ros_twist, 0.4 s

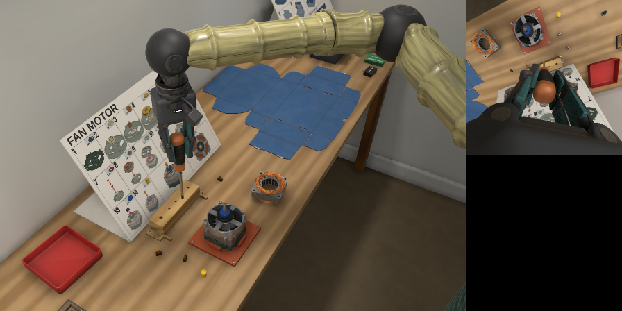R 750 -270 259, 1 0 -100, 62 78 1, 27. Camera 277 323 921, 36 -64 -68, -87 -50 0

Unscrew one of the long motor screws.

twist: {linear: {x: -0.134, y: -0.084, z: 0.014}, angular: {x: 0.01, y: -0.02, z: -1.66}}
gripper: {position: 0.000}
